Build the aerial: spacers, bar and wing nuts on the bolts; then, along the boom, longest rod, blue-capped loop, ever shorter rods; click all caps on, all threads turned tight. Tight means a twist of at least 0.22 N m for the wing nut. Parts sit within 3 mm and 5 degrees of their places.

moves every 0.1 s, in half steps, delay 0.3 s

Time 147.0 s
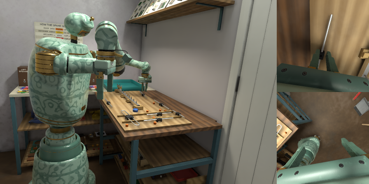C513 R471549420500600500487500401110e473527485 L518597659500600500402500478020e448527658

L498518499498504499500
L498528499499504502500
L498536499
L498534499500502500500
L498526499
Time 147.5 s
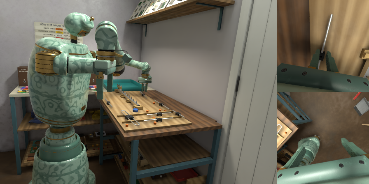C513 R471549420500600500487500401110e473527485 L518599659500600499402500480020e448527658

L498516499
L500510500
L500504500
hold
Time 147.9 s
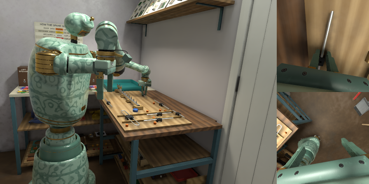C513 R471549420500600500487500401110e473527485 L518606659500600499402499481020e449529657

hold
L500500500500500500480
hold
L498498499
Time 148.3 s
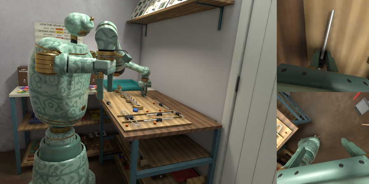C513 R471549420500600500487500401110e473527485 L518607659500600499402500481020e450530657

hold
hold
hold
L500480500
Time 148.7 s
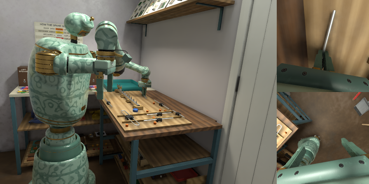C513 R471549420500600500487500401110e473527485 L518607659500600499402499481006e450530657

L500456500
L497432501500504500500
L493418502500510500500
L480416501500526500500
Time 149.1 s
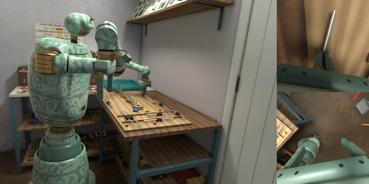C513 R471549420500600500487500401110e473527485 L518605659500600499402500481006e449529657

L463424503500542500500
L443440504499548502500
L428454505501550503500
L421468504501550503500
